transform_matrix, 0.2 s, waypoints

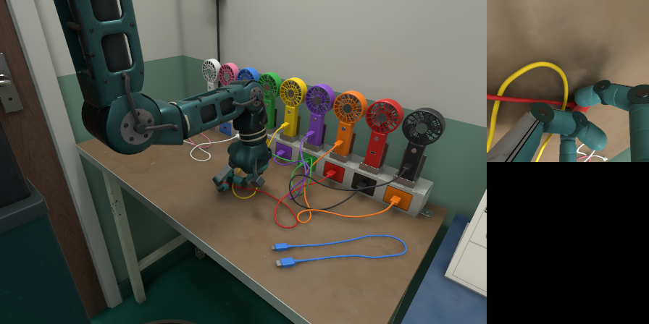R 328 28 -3, -18 39 -90, -38 82 43, 26, tips 0 29 106, 15 9 136, -15 9 136. Base. Camera -111 -419 439, 64 58 -50, 68 -73 1
matrix: -0.907 -0.379 -0.185 0.328 -0.422 0.818 0.391 0.028 0.003 0.433 -0.901 -0.003; gripper: 0.026; thumb: 0.000 0.029 0.106; index: 0.015 0.009 0.136; middle: -0.015 0.009 0.136
base: 0.000 0.000 0.000

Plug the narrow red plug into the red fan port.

matrix: -0.907 -0.378 -0.184 0.332 -0.421 0.819 0.391 0.019 0.003 0.432 -0.902 -0.003; thumb: 0.000 0.029 0.104; index: 0.015 0.008 0.136; middle: -0.016 0.009 0.136
